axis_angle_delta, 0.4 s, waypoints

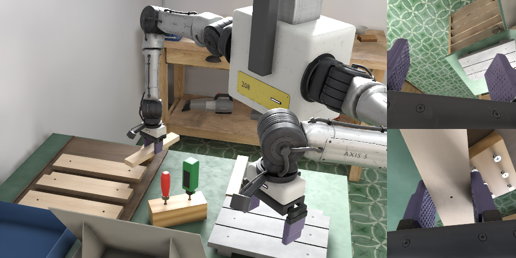R 139 -511 86, 0 0 -100, 25 -97 0, 43. L 461 410 521, 0 0 -100, 0 -100 0, 94. Base. Camera 979 856 1088, -53 -69 -50, -80 60 2

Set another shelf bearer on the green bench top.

right position: -4.7 5.9 -0.6; rotation: 0.01 0.00 1.00 19.8; gripper: 3.3
left position: 0.0 0.0 0.0
base: 0.0 0.0 0.0
